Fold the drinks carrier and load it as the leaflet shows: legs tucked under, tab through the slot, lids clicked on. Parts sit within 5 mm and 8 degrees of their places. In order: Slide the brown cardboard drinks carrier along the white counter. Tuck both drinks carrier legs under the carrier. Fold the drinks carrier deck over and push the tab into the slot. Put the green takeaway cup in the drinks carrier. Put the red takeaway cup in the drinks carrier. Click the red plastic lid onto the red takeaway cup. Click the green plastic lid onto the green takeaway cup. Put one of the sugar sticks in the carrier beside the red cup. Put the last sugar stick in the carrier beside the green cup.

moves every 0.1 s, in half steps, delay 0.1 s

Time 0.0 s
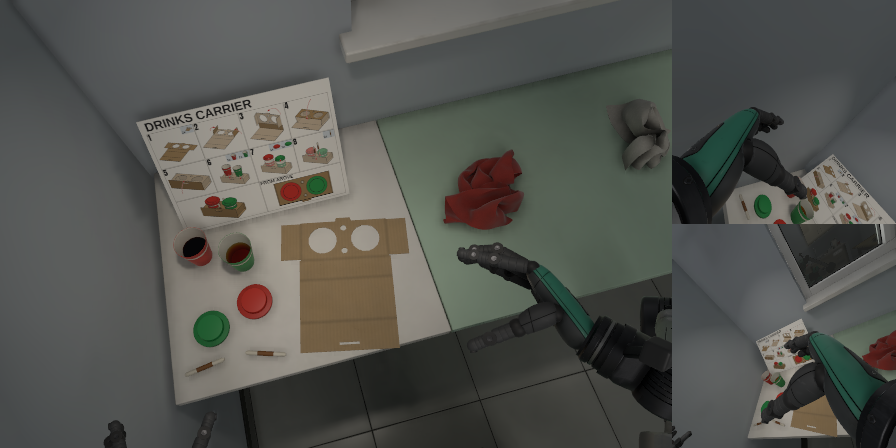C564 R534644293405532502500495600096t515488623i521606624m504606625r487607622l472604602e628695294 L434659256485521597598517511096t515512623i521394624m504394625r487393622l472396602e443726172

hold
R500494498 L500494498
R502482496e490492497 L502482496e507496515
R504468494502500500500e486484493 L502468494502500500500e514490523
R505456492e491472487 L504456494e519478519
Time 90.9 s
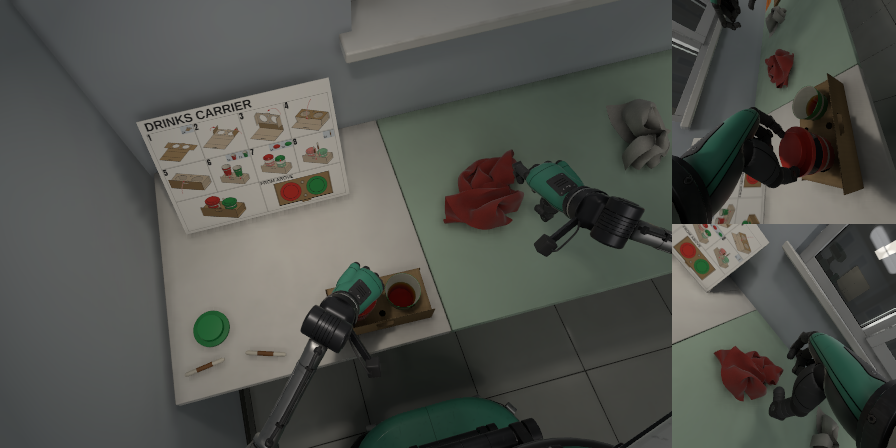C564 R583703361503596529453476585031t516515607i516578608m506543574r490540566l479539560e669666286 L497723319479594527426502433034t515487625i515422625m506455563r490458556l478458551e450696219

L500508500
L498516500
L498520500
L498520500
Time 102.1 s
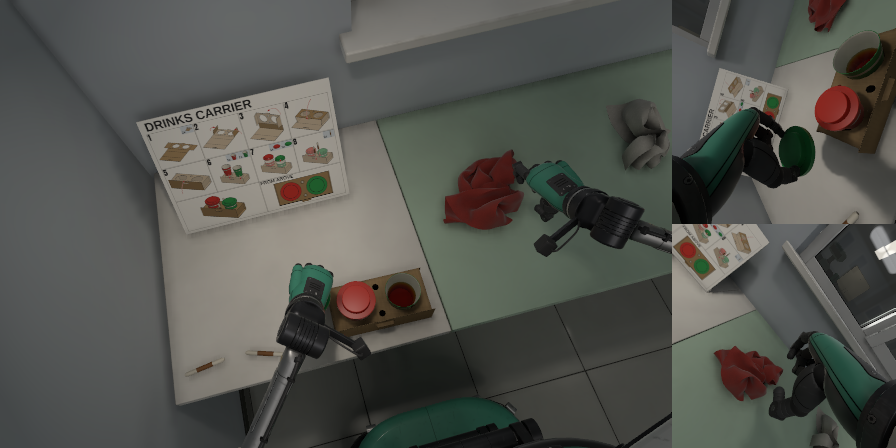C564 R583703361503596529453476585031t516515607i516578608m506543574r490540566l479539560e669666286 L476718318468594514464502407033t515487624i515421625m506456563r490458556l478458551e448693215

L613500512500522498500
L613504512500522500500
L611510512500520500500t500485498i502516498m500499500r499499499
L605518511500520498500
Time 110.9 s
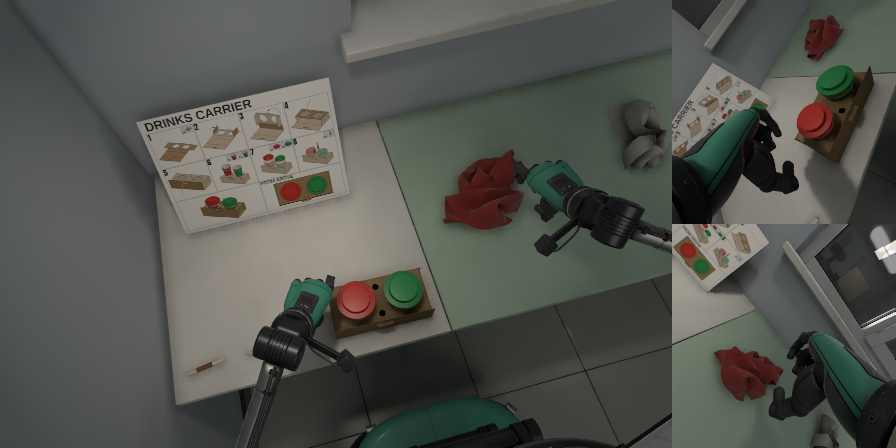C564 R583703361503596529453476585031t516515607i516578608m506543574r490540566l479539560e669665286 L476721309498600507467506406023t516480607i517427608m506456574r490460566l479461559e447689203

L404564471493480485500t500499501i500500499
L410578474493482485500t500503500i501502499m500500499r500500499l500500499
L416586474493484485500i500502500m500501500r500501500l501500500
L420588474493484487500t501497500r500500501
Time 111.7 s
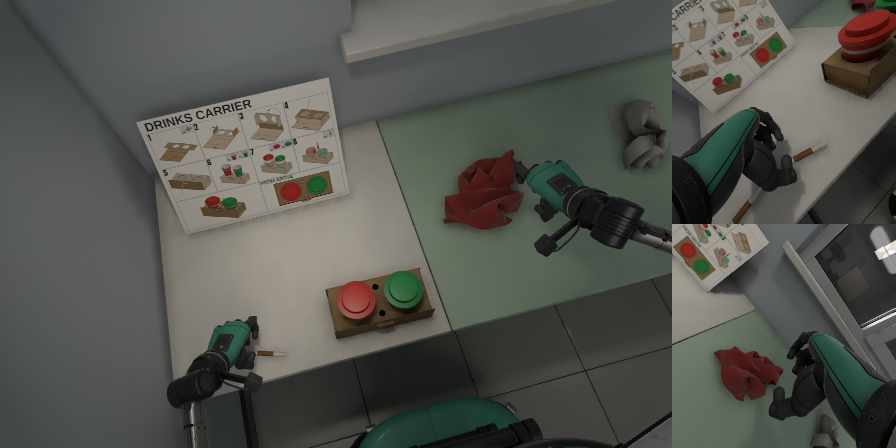C564 R583703361503596529453476585031t516515607i516578608m506543574r490540566l479539560e669666286 L440749298520598501492502400013t517474606i518434607m506457574r490459566l479461559e452693194

L494506498t500500501i500501500m500500501r500501500l500501500
Lt500497500i500503499m500500499r500500499l500500499
Lt500500501i499498501m500500501r500500501l500500501
L500500500i500498501
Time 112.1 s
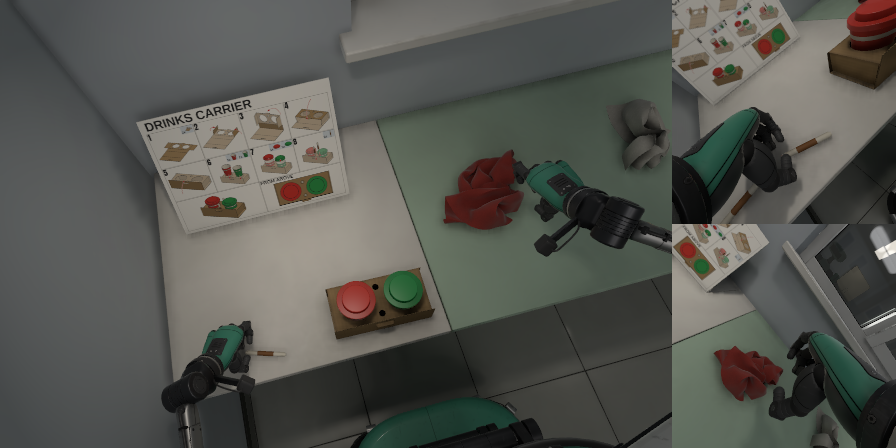C564 R583703361503596529453476585031t516515607i516578608m506543574r490540566l479539560e669666286 L438752297521598500494502400011t517472606i518436607m506456574r490460566l479461559e452694195

hold
Li500499500
hold
hold
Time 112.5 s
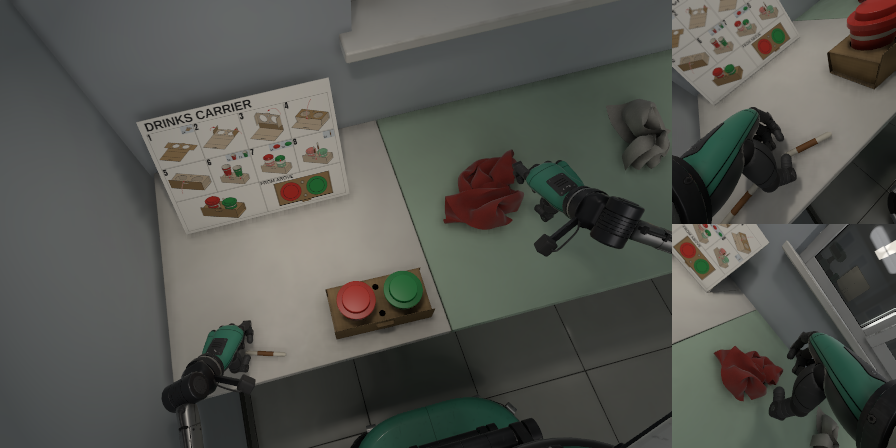C564 R583703361503596529453476585031t516515607i516578608m506543574r490540566l479539560e669666286 L438752297521598500494502400012t517472607i518435608m506456574r490460566l479461560e452694195

L500504500
L500512500
L500518498
L500522498500498500500
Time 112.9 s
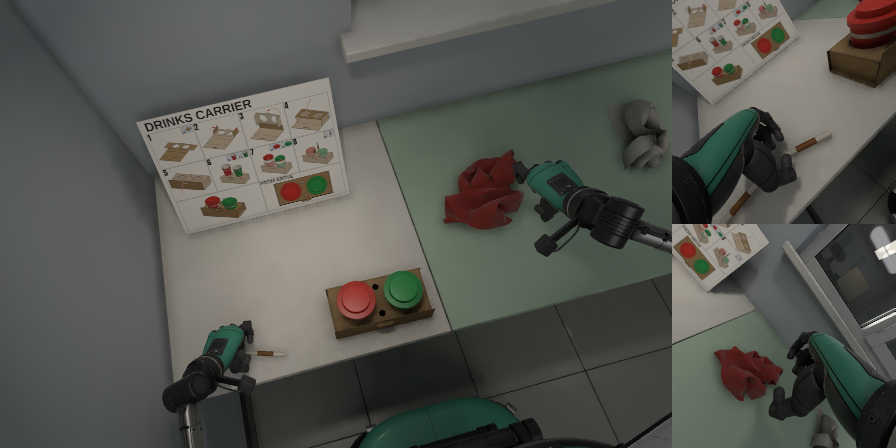C564 R583703361503596529453476585031t516515607i516578608m506543574r490540566l479539560e669666286 L438753297521598500494502400012t517472607i518434608m506456574r490460566l479461560e452694195

L500520500
L500514500
L500506500
hold
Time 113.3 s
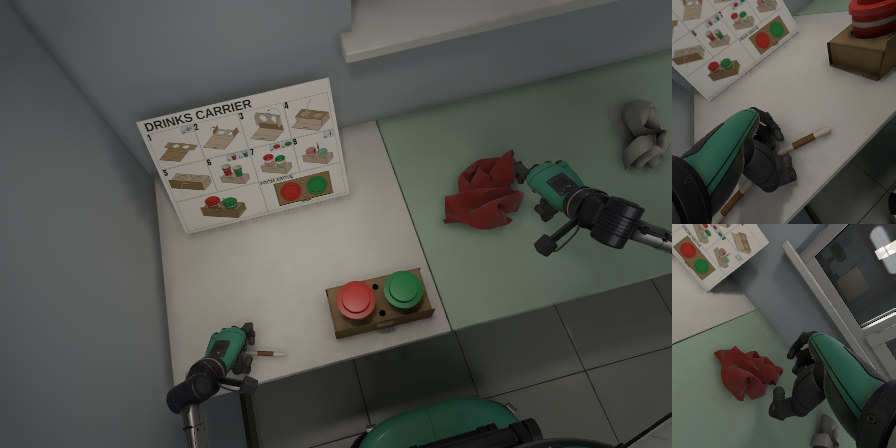C564 R583703361503596529453476585031t516515607i516578608m506543574r490540566l479539560e669666286 L437757297521598500495502400012t517472607i518434608m506456574r490460566l479461560e453696196

hold
L500500500
L500504500
L500508500
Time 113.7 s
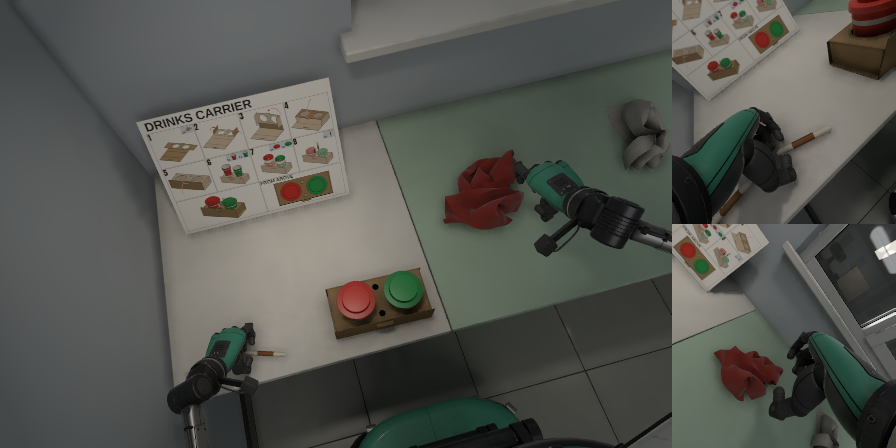C564 R583703361503596529453476585031t516515607i516578608m506543574r490540566l479539560e669666286 L437757297521598501495502400012t517472607i518434608m506456574r490460566l479461560e453696196

hold
hold
L502504500
L502502500t500500501
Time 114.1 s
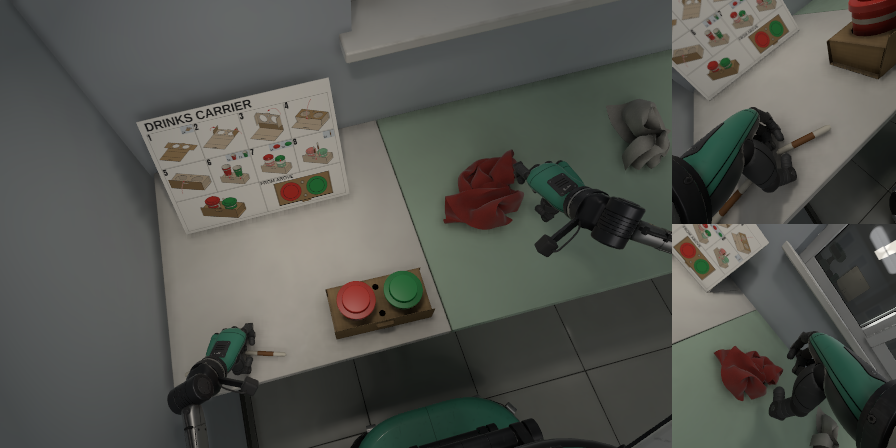C564 R583703361503596529453476585031t516515607i516578608m506543574r490540566l479539560e669666286 L437758297521598501495502400011t517472606i518434608m506456574r490460566l479461560e453696196

hold
hold
Lt500495500i500505500
L500502498
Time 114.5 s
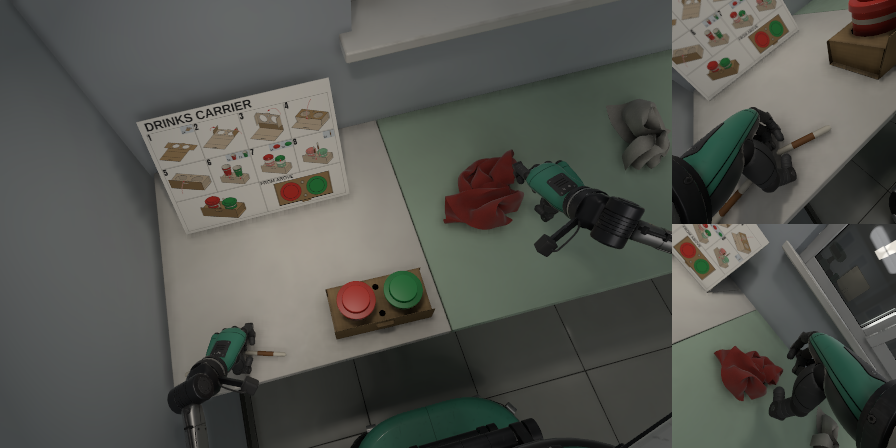C564 R583703361503596529453476585031t516515607i516578608m506543574r490540566l479539560e669666286 L437758297521598500495502400012t517472606i518434608m506456574r490460566l479461560e453696196

L500502496i500505500
Li500505500
L502502500i501505500
Lt500498500i501505500
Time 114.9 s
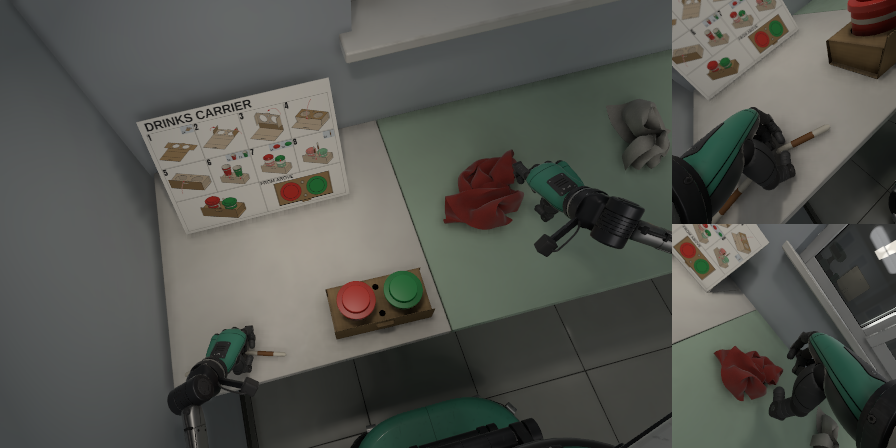C564 R583703361503596529453476585031t516515607i516578608m506543574r490540566l479539560e669666286 L437758296521598501495502400004t517467606i518440608m506456574r490460566l479461560e453696195

Lt500497500i500505500
L500502500t500496501i500505500
Lt500500499i500501499m500500499r500500499l500500499
Lt501498498i501503497m500500497r500500497l500500497
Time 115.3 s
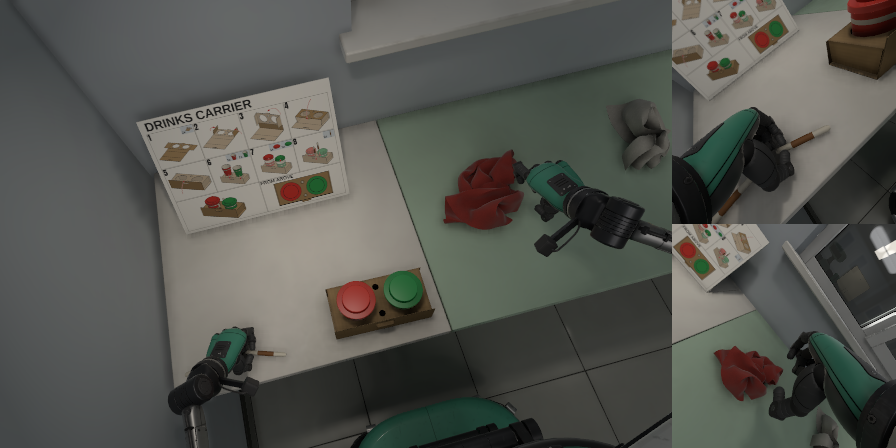C564 R583703361503596529453476585031t516515607i516578608m506543574r490540566l479539560e669666286 L438758297521598501495502400000t517465606i519445609m507456574r490460566l479461560e454696195

hold
Lt501496499i501504498m500500497r500500497l501500497
Lm500500497r500500497l501499498
hold
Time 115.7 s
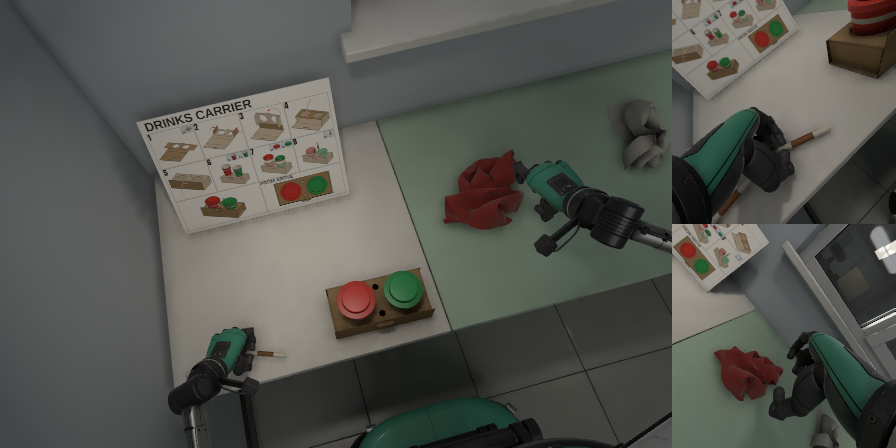C564 R583703361503596529453476585031t516515607i516578608m506543574r490540566l479539560e669666286 L438758297521598501495502400000t518465605i519445607m507456571r490460563l479461557e454696195

Lt500497499m500500497r500500497l500500498
L500498500
L500494500m500500497r500499497l500500498
L500488500i500503499m500500497
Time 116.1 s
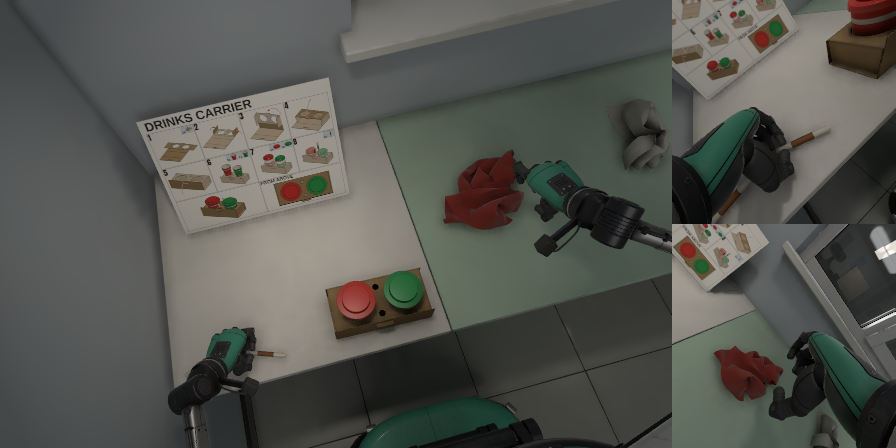C564 R583703361503596529453476585031t516515607i516578608m506543574r490540566l479539560e669666286 L438758297521598501495502400000t518465606i519445607m507456568r491460560l479460554e453696195

L500480500t500498499i500502499m500499499l500499499
L504474500500500504500i500502499m500500501r499499501l500499500
L512472503499498510500l500500501
L523470510499496520500m500500502
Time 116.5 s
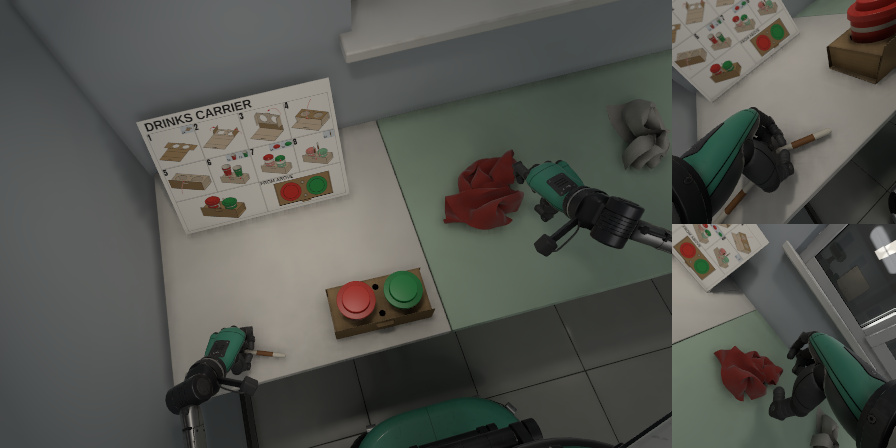C564 R583703361503596529453476585031t516515607i516578608m506543574r490540566l479539560e669666286 L438754297520598500495502400000t517465606i519445608m507456566r490459558l479459553e453694194

L541468515498492534500r500500501
L555464520497488546500
L559464522499488550500
L558462524499488550500t500497499i500503499
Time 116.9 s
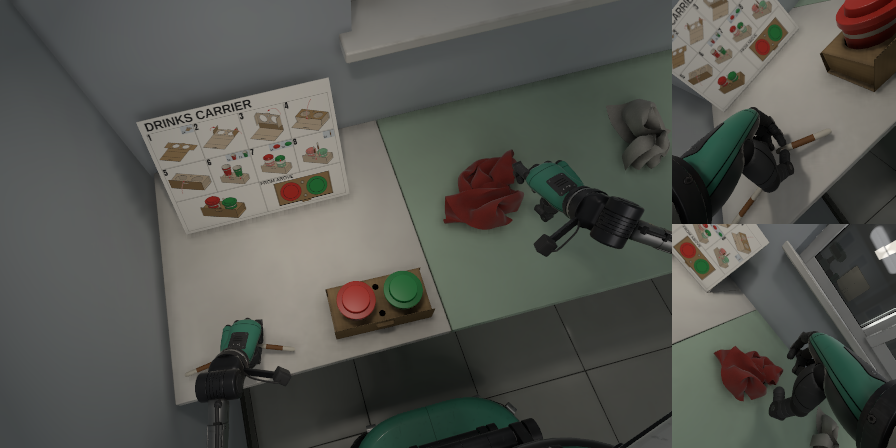C564 R583703361503596529453476585031t516515607i516578608m506543574r490540566l479539560e669666286 L445748299497600499500499400000t517465606i519445608m507456568r490459560l478460554e452692192

L556464526499486550500i501504499m500500499r500500499
L556464526498486552500t501496498i501504498m500500498l500500499
L556464524498486552500r500499498l500499499
L554466524499488550500i501504498m500500498l500499499
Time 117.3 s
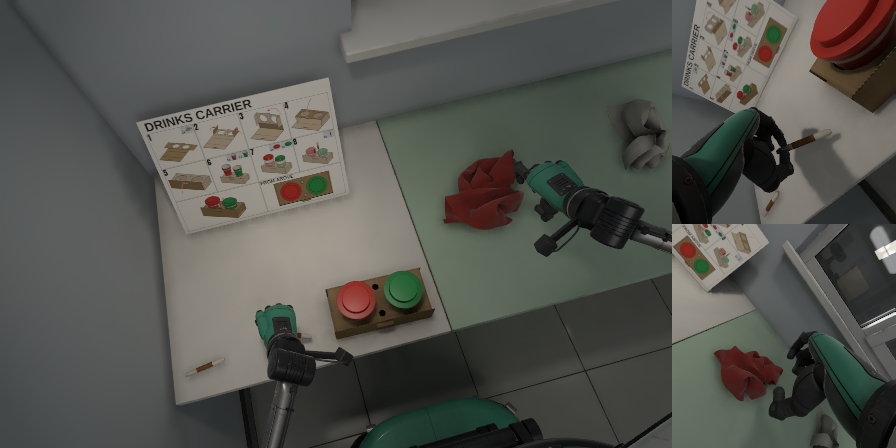C564 R583703361503596529453476585031t516515607i516578608m506543574r490540566l479539560e669666286 L456741304462592495510499401000t517465606i519446608m507456567r490459559l478460554e456700200

L554468524499488548500
L549478519497490540500t500496499r500500499l501500499
L541490515498494526500
L528500508499498514500
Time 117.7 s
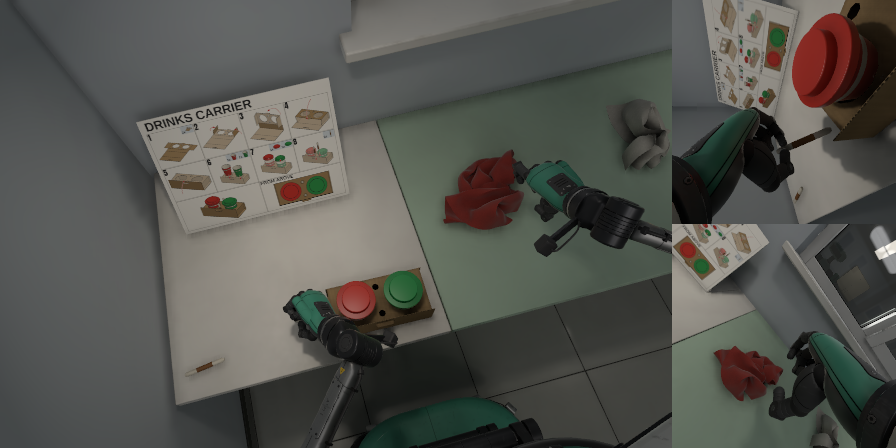C564 R583703361503596529453476585031t516515607i516578608m506543574r490540566l479539560e669666286 L466734309435575489519503402000t518465606i520446608m507456565r490458558l478459553e465709214

L518504503i500504498
L512504503500500496500t500497499i500503499m500500501r500500501l500500501
L510500503503500486500m500500502r500500502l500501502
L510494503504500476500i500503498
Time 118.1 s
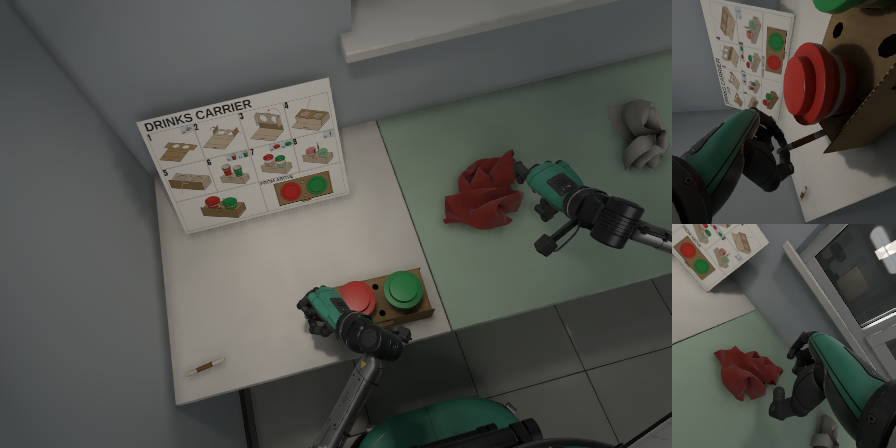C564 R583703361503596529453476585031t516515607i516578608m506543574r490540566l479539560e669666286 L471734310431571488520503402000t517465606i519446609m507456565r490458558l479459552e469711218

L512492501504502470500m500500502
L514490503506502468500
L514492503508500468500
L514494503506500468500
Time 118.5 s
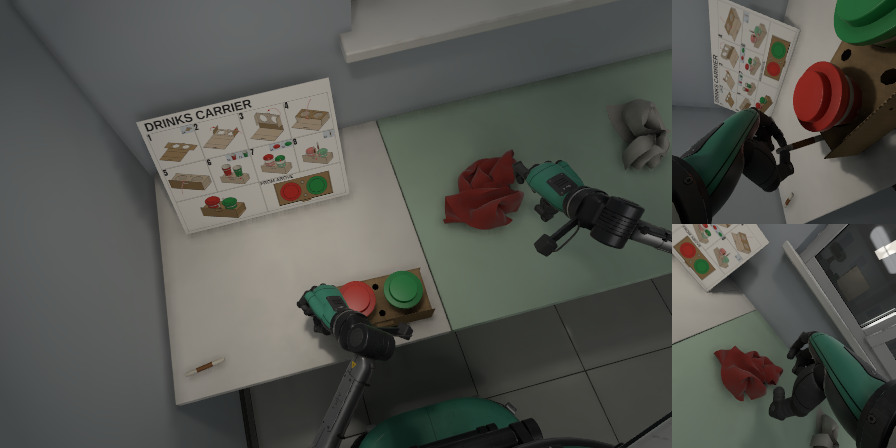C564 R583703361503596529453476585031t516515607i516578608m506543574r490540566l479539560e669666286 L474733311446584492520503402000t517465607i519446609m507456567r490458559l478460554e469712216

L514494501506502468500
L516494501506502468500
L516496503506500468500
L514498503506500470500
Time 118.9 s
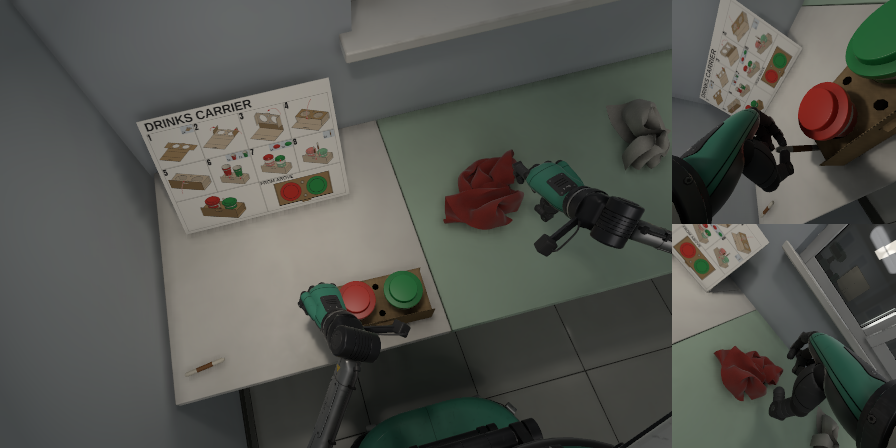C564 R583703361503596529453476585031t516515607i516578608m506543574r490540566l479539560e669666286 L478732311467594497520503402000t517465607i519445609m507456567r490458559l478460554e470712213

L512498503506500474500
L508500503505502482500
L504500500503500490500
hold
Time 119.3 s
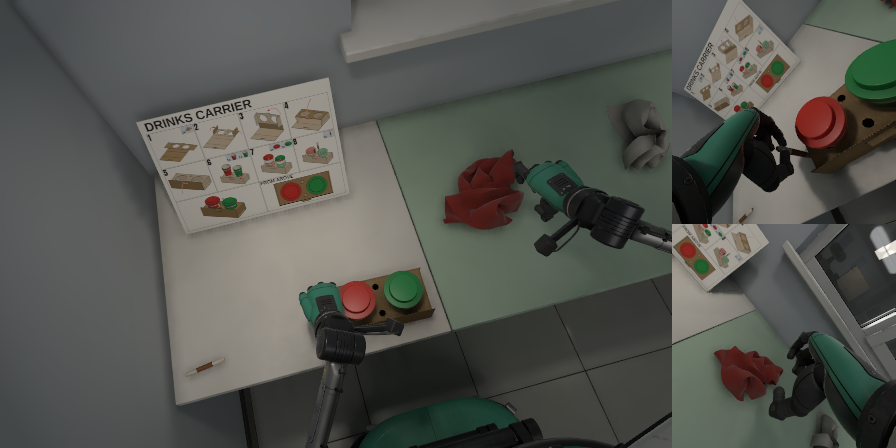C564 R583703361503596529453476585031t516515607i516578608m506543574r490540566l479539560e669666286 L481732312484599501520504402000t517465607i519445609m507456567r490458559l478460554e472713210

L500498500500500500500
hold
L498496500
L494492498
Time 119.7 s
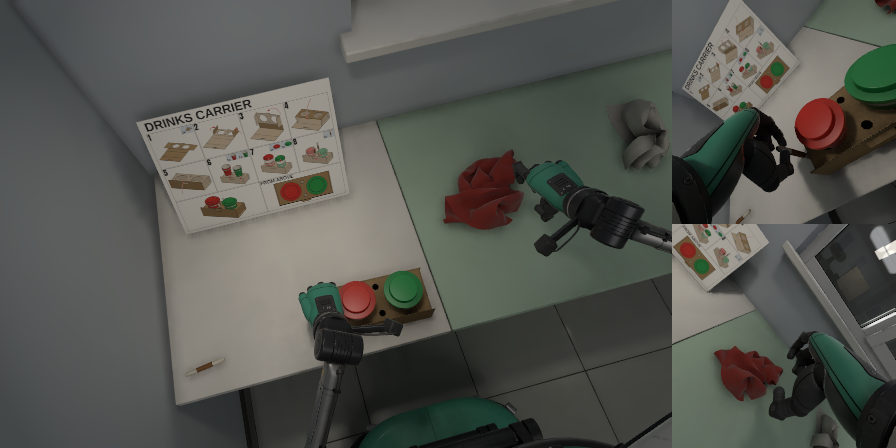C564 R583703361503596529453476585031t516515607i516578608m506543574r490540566l479539560e669666286 L481732312486599501520504402000t517465607i519445609m507456567r490458559l478460554e472713210

L490478497
L490462499
L496444504
L506428506500502502500
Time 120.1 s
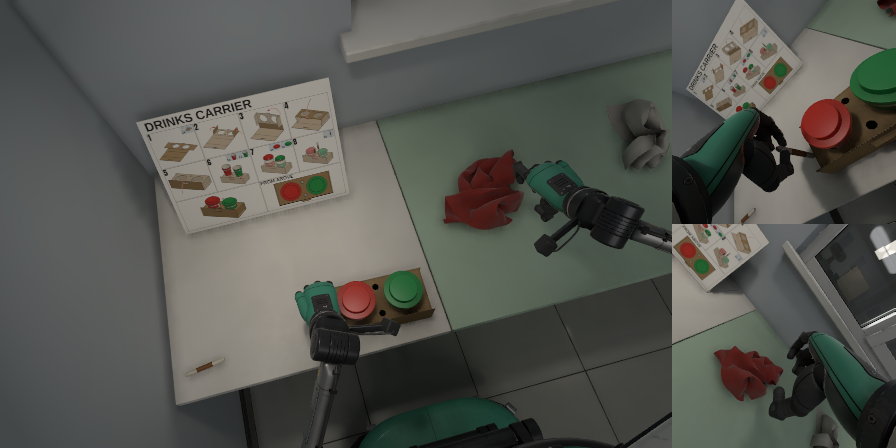C564 R583703361503596529453476585031t516515607i516578608m506543574r490540566l479539560e669666286 L480728312486599501520504402000t517465607i519445609m507456567r490458559l478460554e471712211

L513420509
L517418511500502504500
L527432518500504504500
L544454527500506506500
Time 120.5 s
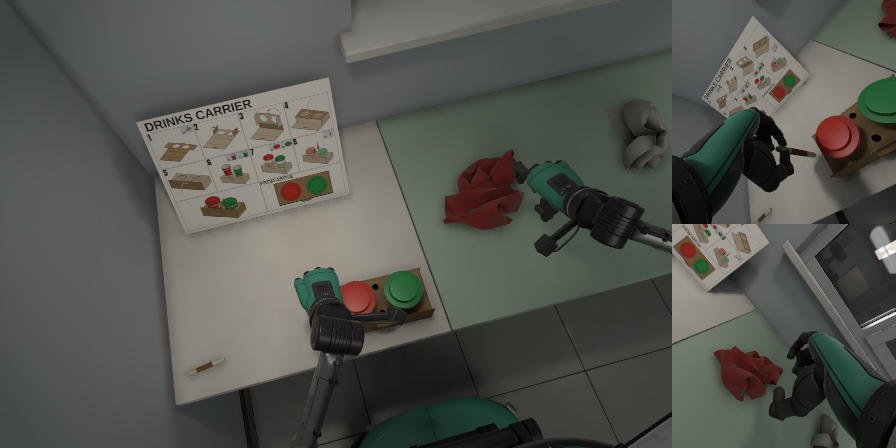C564 R583703361503596529453476585031t516515607i516578608m506543574r490540566l479539560e669666286 L482712314484599501519504402000t517465607i519445609m507456567r490458559l478460554e469711222

L558476536501506508500
L567490543501506510500
L571498545501508510500
L571504545501508510500
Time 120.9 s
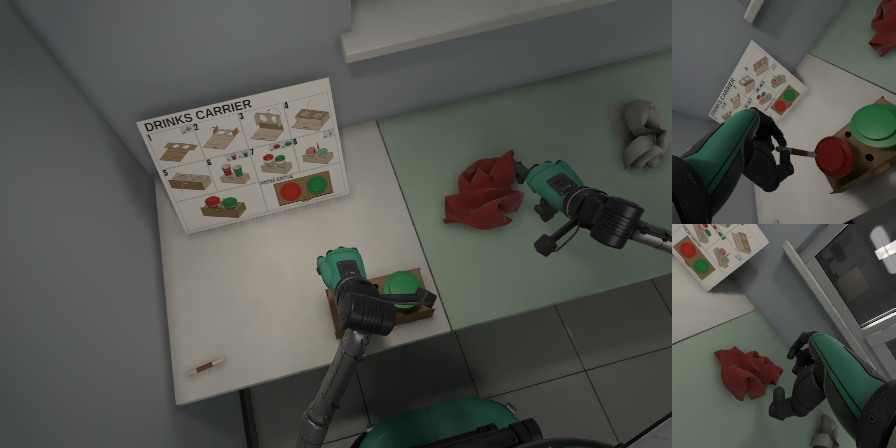C564 R583703361503596529453476585031t516515607i516578608m506543574r490540566l479539560e669666286 L492706321478598502514506401000t517465607i519445609m507456567r490458559l478460554e473710236

L556518534501506508500
L537538521502504504500
L519554511502502502500
L508562505
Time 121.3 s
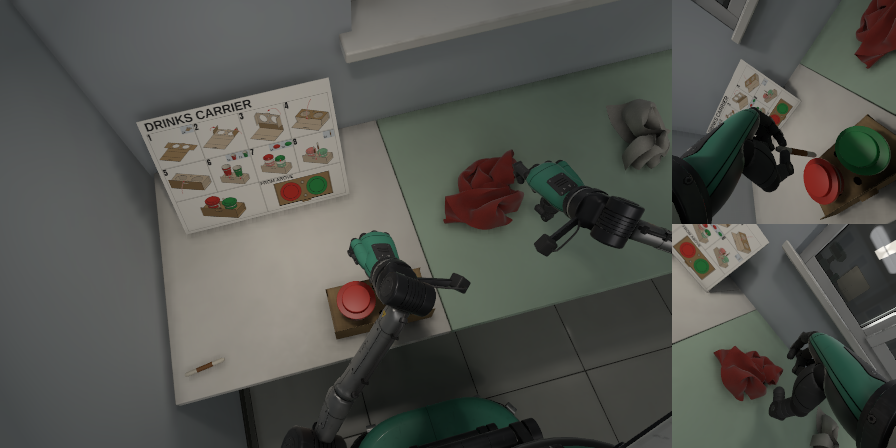C564 R583703361503596529453476585031t516515607i516578608m506543574r490540566l479539560e669666286 L504710329473596504510507401000t517465607i519445609m507456567r490458559l478460554e478709244

L502558500
L502546500502502500500
L502528500
L500512500
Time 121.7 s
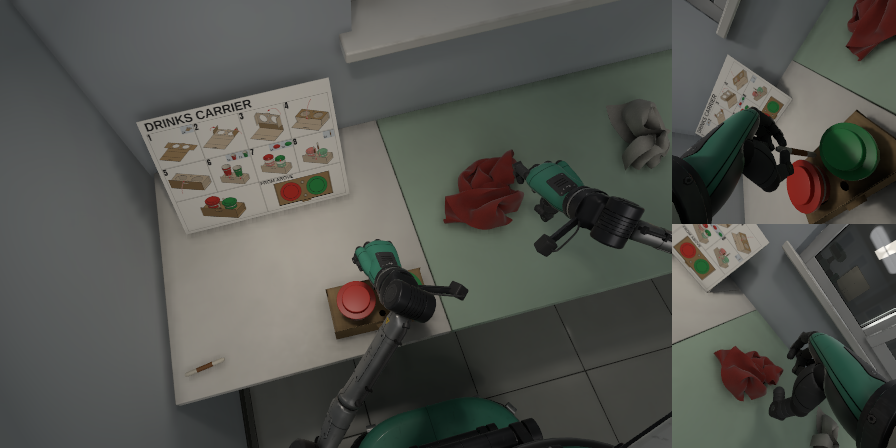C564 R583703361503596529453476585031t516515607i516578608m506543574r490540566l479539560e669666286 L505721329472596504509507401000t517465607i519445609m507456567r490458559l478460554e478712238

hold
hold
hold
hold
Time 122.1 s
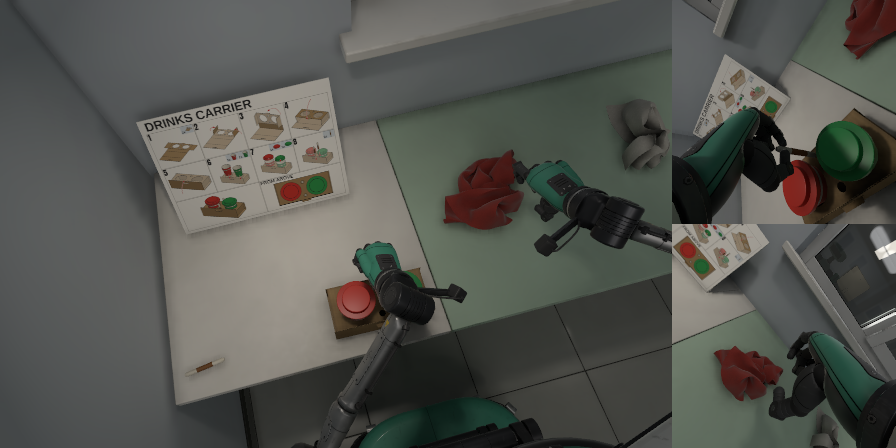C564 R583703361503596529453476585031t516515607i516578608m506543574r490540566l479539560e669666286 L505723329472596505509507401000t517465607i519445609m507456567r490458559l478460554e478712237

L502506500498502496500
L502512500497502492500
L502516500497504492500
L500516500496504494500
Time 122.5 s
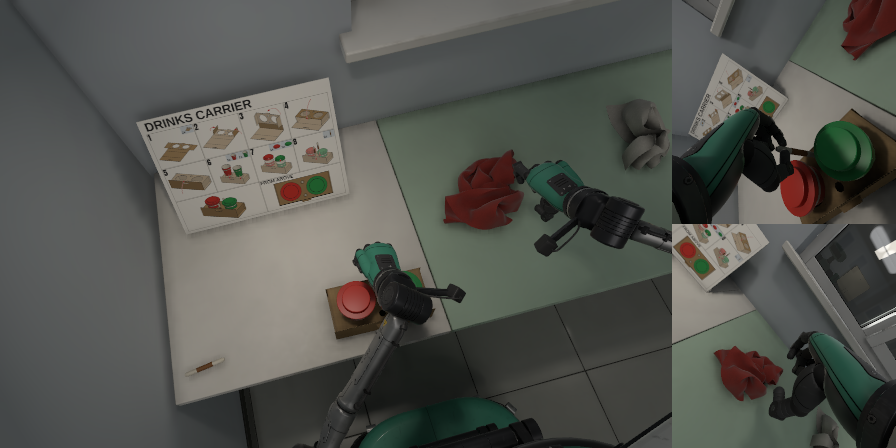C564 R583703361503596529453476585031t516515607i516578608m506543574r490540566l479539560e669666286 L506724329475597504508506400000t517465607i519445609m507456567r490458559l478460554e478712237

L500516498
L500516500
L500514500
L500512500
